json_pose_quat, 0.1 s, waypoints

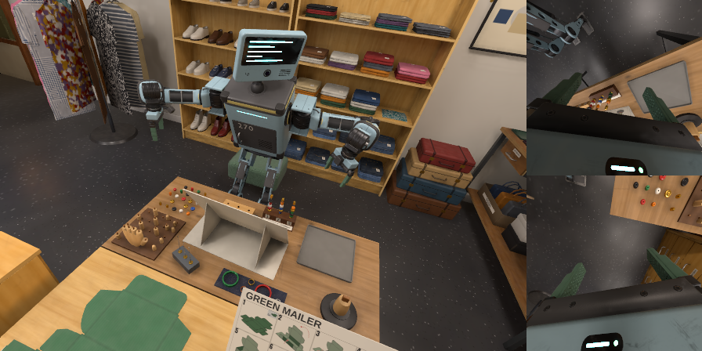R 434 -387 1056, 0 0 -100, 92 39 0, 110. L 340 487 1025, -2 -19 -98, 69 71 -15, 110. Base. Camera 1356 422 1703, -77 -21 -60, -33 94 10
{"right": {"position": [0.434, -0.387, 1.056], "rotation": [0.001, -0.551, -0.835, 0.002], "gripper": 0.110}, "left": {"position": [0.340, 0.487, 1.025], "rotation": [0.025, 0.370, 0.924, -0.093], "gripper": 0.110}, "base": [0.000, 0.000, 0.000]}

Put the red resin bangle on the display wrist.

{"right": {"position": [0.434, -0.387, 1.057], "rotation": [-0.001, -0.552, -0.834, 0.001]}, "left": {"position": [0.349, 0.474, 1.019], "rotation": [0.035, 0.427, 0.899, -0.094]}}
